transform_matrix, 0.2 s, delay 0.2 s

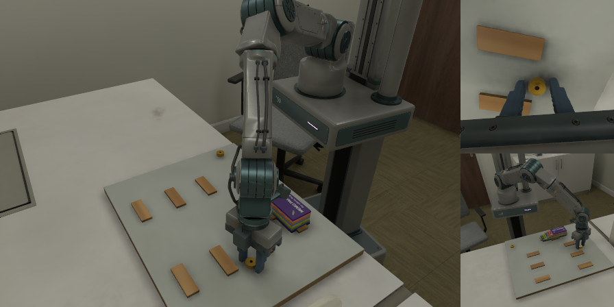R 511 419 33, 1 1 -100, -42 91 0, 35. Base. Camera 754 865 645, -33 -77 -55, -92 40 0
matrix: -0.908 -0.419 0.011 0.511 -0.419 0.908 0.005 0.419 -0.012 0.000 -1.000 0.033; gripper: 0.035
base: 0.000 0.000 0.000

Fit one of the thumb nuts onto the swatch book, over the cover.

gripper: 0.008
